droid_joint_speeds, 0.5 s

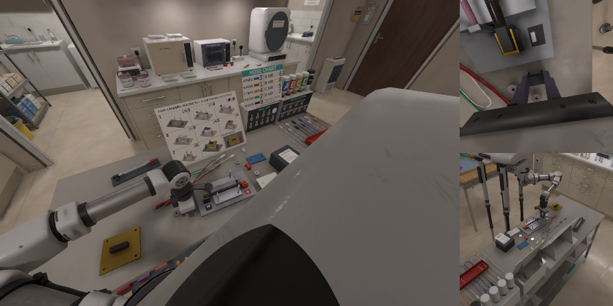R joints -44 92 98 137 94 83 16, 538 -131 23, 0 0 -100, -94 34 0, 29. Torso joints 652. Base. Camera 230 -56 598, 53 -49 -69, -68 -73 0

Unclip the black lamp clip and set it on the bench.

[0.00, -0.02, 0.01, 0.00, 0.02, 0.01, 0.00, 0.61, 0.003, 0.000, 0.000, 0.000]
